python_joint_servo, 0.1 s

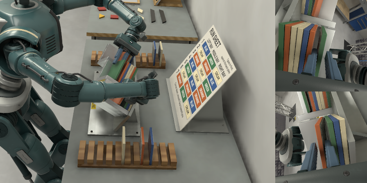R joints 97 55 -110 88 -30 80 -55, 420 -187 164, -40 70 -58, 82 0 -57, 18. L joints 91 41 -97 97 144 -64 145, 395 31 179, -40 -71 -58, -82 -1 57, 18. Torso joints 380. Base. Camera 376 -1442 982, 6 84 -54, 100 -3 7
right.servo_j([1.701, 0.953, -1.917, 1.531, -0.519, 1.404, -0.964])
right.gripper.move(0.018)
left.servo_j([1.585, 0.712, -1.701, 1.701, 2.505, -1.113, 2.539])
left.gripper.move(0.018)
torso.move(0.380)
base.move(0.000, 0.000, 0.000)

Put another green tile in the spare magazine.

right.servo_j([1.703, 0.954, -1.916, 1.530, -0.518, 1.408, -0.963])
left.servo_j([1.586, 0.716, -1.699, 1.699, 2.507, -1.120, 2.537])
